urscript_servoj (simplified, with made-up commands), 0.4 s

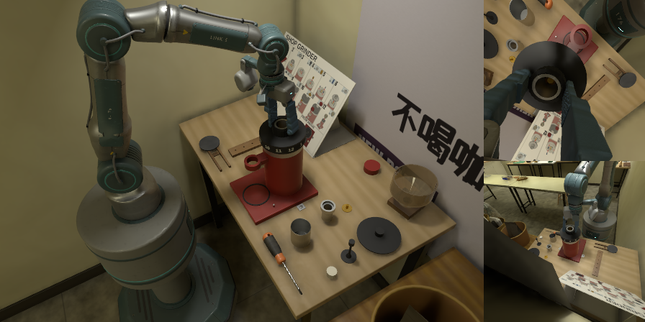R joints 6 9 105 -1 66 -35, 491 -49 271, 0 -1 -100, -48 87 -1, 57. Torso joints 62. Base. Camera 206 -814 980, 15 67 -73, 94 -32 -10
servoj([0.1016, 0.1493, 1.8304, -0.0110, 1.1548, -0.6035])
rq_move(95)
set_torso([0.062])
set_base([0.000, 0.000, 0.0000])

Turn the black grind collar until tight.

servoj([0.0999, 0.2091, 1.7555, -0.0013, 1.1710, 0.3460])
rq_move(121)
set_base([0.000, 0.000, 0.0001])
